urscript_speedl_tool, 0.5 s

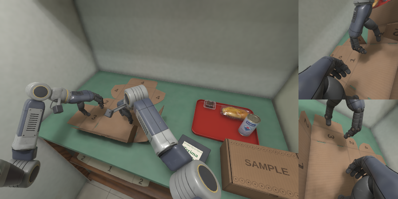R -143 526 429, 1 100 -1, -61 2 80, 54, tips 15 12 124, 21 81 125, 4 82 125, -12 82 122, -27 84 109. L -299 492 457, 11 99 9, -81 14 -57, 54, tips 15 -13 125, 21 -81 125, 4 -81 126, -12 -82 122, -28 -84 109. Base. Camera 1411, -4 69 72, 100 6 0

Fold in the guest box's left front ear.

speedl(in_tool([0.002, 0.002, 0.110, -0.01, 0.00, 0.00]), a=5) # right
rq_move(111) # right
set_thumb([0.000, 0.000, 0.000]) # right
set_index([0.000, 0.000, 0.000]) # right
set_middle([0.000, 0.000, 0.000]) # right
set_ring([0.000, 0.000, 0.000]) # right
set_little([0.000, 0.000, 0.000]) # right
speedl(in_tool([0.034, 0.191, -0.015, 0.36, -0.10, -0.44]), a=5) # left
rq_move(112) # left
set_thumb([0.000, 0.000, 0.000]) # left
set_index([0.000, 0.000, 0.000]) # left
set_middle([0.000, 0.000, 0.000]) # left
set_ring([0.000, 0.000, 0.000]) # left
set_little([0.000, 0.000, 0.000]) # left
set_base([0.000, 0.000, 0.000])
